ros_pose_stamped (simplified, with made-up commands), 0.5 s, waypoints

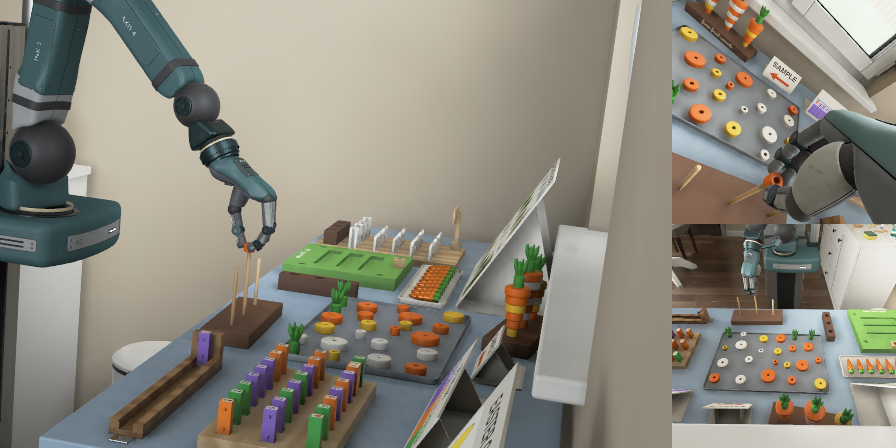R 489 -104 146, 0 0 -100, 96 -26 0, 9, tips 15 34 123, 24 59 125, 6 57 124. Base. Camera 1016 -1806 515, -22 96 -18, 97 24 10
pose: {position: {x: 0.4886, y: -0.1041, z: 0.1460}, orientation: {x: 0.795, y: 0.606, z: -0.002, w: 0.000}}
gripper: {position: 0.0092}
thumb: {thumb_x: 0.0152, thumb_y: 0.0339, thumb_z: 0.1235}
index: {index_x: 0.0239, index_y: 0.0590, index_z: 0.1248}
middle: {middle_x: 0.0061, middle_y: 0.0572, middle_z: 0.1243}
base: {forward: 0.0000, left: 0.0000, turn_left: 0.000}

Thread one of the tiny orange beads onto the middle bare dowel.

pose: {position: {x: 0.4886, y: -0.1040, z: 0.1272}, orientation: {x: 0.794, y: 0.607, z: -0.002, w: 0.000}}
gripper: {position: 0.0000}
thumb: {thumb_x: 0.0163, thumb_y: 0.0439, thumb_z: 0.1203}
index: {index_x: 0.0225, index_y: 0.0520, index_z: 0.1225}
middle: {middle_x: 0.0057, middle_y: 0.0536, middle_z: 0.1223}
base: {forward: 0.0003, left: 0.0000, turn_left: 0.000}
